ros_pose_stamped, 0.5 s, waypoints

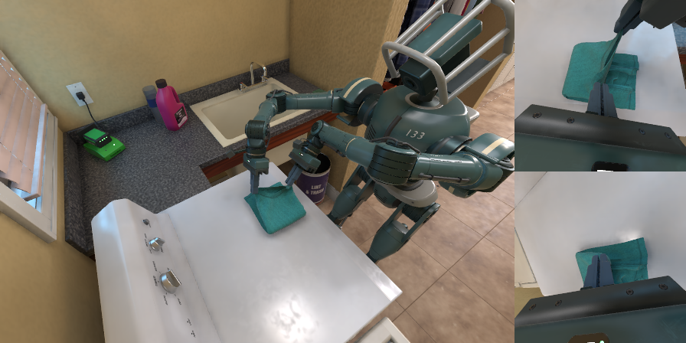R 554 -154 1050, 31 34 -89, -2 -93 -36, 2. L 423 -127 1039, 69 11 -71, -4 -98 -19, 2. Base. Camera 761 340 1686, -29 -64 -71, -87 48 -8
right_pose: {position: {x: 0.5539, y: -0.1538, z: 1.0499}, orientation: {x: -0.970, y: 0.039, z: -0.154, w: 0.182}}
right_gripper: {position: 0.0019}
left_pose: {position: {x: 0.4231, y: -0.1265, z: 1.0388}, orientation: {x: -0.924, y: 0.055, z: -0.369, w: 0.079}}
left_gripper: {position: 0.0020}
base: {forward: 0.0000, left: 0.0000, turn_left: 0.000}

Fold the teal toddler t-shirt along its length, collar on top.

right_pose: {position: {x: 0.5529, y: -0.1735, z: 1.0175}, orientation: {x: -0.965, y: 0.047, z: -0.152, w: 0.209}}
right_gripper: {position: 0.0000}
left_pose: {position: {x: 0.4218, y: -0.1432, z: 1.0099}, orientation: {x: -0.922, y: 0.073, z: -0.369, w: 0.088}}
left_gripper: {position: 0.0000}
